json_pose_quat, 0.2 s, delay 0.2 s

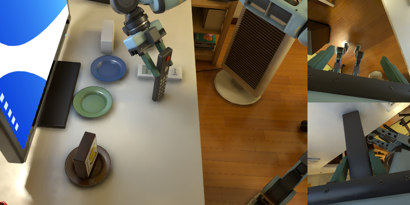R 344 -578 139, -9 71 -70, -99 -12 1, 47. L 431 -34 287, 0 0 -100, 0 -100 0, 110. Camera 812 -190 764, -46 -40 -79, -73 68 9
{"right": {"position": [0.344, -0.578, 0.139], "rotation": [0.255, -0.689, 0.612, 0.294], "gripper": 0.047}, "left": {"position": [0.431, -0.034, 0.287], "rotation": [0.000, -1.000, 0.000, 0.000], "gripper": 0.110}}

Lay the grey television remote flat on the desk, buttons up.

{"right": {"position": [0.343, -0.576, 0.138], "rotation": [0.254, -0.690, 0.612, 0.290], "gripper": 0.066}}
